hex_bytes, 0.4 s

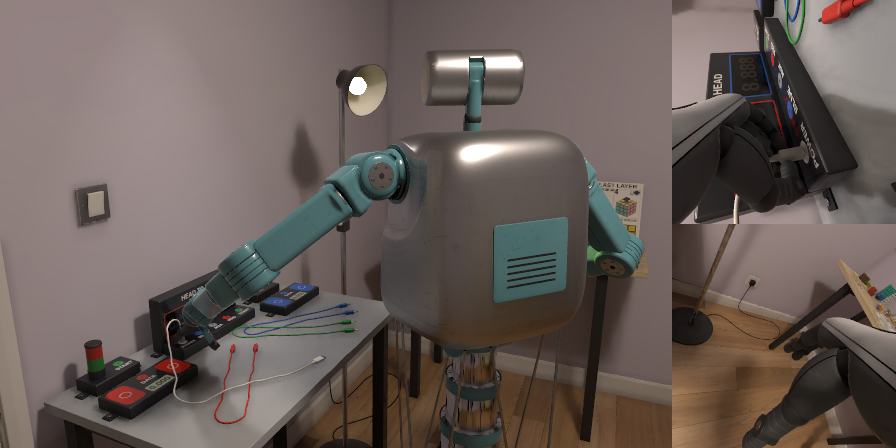R 500 669 1599, 0 100 0, -38 0 92, 96, tips 15 -12 123, 21 106 124, 4 106 125. L -421 610 1307, -71 67 21, -22 7 -97, 9, tips 17 -30 106, 18 -64 108, 6 -43 73. Base. Camera 657, 0 23 97, 100 1 0

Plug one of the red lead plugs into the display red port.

8008008008008008000008008008008008008008008008008077FB75C7F6840785E738008008008007EE7F480380780D800800800
